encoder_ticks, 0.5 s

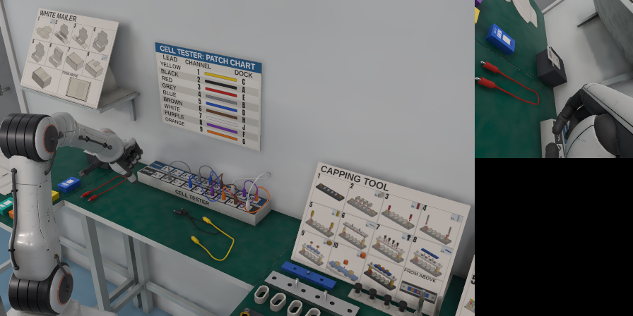R joints -8 8 117 35 7 -76, 687 96 81, 36 -27 -89, 76 63 12, 6, tips 24 47 155, 25 87 157, 9 62 104, -14 57 93, -30 55 84. Torso joints 380. Base. Camera -620 -691 983, 83 26 -49, 29 -96 -1
1955,2144,3378,2449,2125,1187,6,24,47,155,25,87,157,9,62,104,-14,57,93,-30,55,84,380,0,0,2048

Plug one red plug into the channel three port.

1993,2216,3234,2425,2498,1209,6,24,47,155,25,86,156,9,62,105,-14,57,94,-30,56,84,380,0,0,2048
